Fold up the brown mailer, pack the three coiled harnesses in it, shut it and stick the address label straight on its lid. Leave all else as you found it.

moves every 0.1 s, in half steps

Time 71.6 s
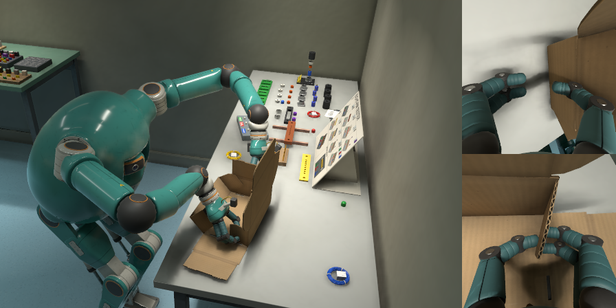C532 R517732501554578469460491409000t500492630i512512634m488507627e454667453 L537718561505590456452464420036t500527630i512474631m488474631e509659658

hold
Ri500484491m500491497
L500500500502500504500t500510501i500494500m500494500
L500498509501498513500t500512501
L499496522501498522500t500512501
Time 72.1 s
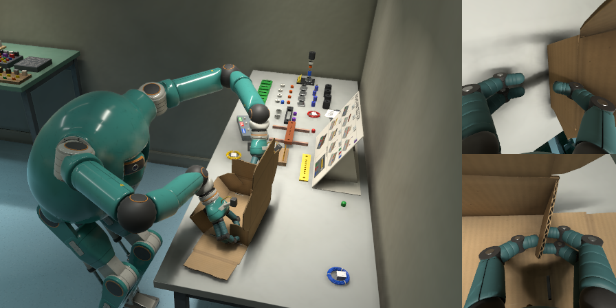C532 R517732501554578469460492409000t500492630i512512634m488507627e454667453 L537718562502590456453462420044t500531630i512470631m488470631e509660658

L498494534502498530500t500509500
R501506502i500487492m500490496 L496492544503498531500
L496496554503498525500
L499502564504498514500t500500499
L499506571506500504500t500498500
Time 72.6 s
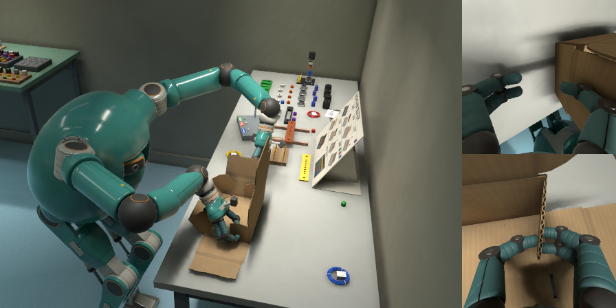C532 R517732502555578470461492408000t500492630i512509633m488507627e454668453 L536717575483589457464454419054t500539630i512468631m488468631e506660663

Rt500512490i500490493 L487506574510500498500t500497501
L467500577514500496500t500495500
L443496572517498494500
L425492558518496492500t500497499
L412492529517490490500
